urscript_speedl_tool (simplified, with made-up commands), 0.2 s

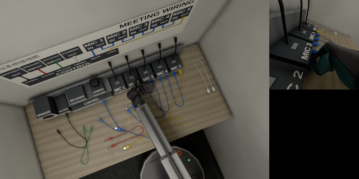R 83 1372 291, -7 95 32, 98 0 20, 0, tips 12 36 121, 16 61 122, 6 33 77, -8 29 71, -16 29 63. Base. Camera 1404, 0 98 18, 100 0 0

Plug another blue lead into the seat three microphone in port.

speedl(in_tool([0.021, -0.004, 0.007, -0.01, 0.00, 0.04]), a=5)
rq_move(255)
set_thumb([0.000, 0.000, 0.000])
set_index([0.000, 0.000, 0.000])
set_middle([0.000, 0.000, 0.000])
set_ring([0.000, 0.000, 0.000])
set_little([0.000, 0.000, 0.000])
set_base([0.000, 0.000, 0.00])
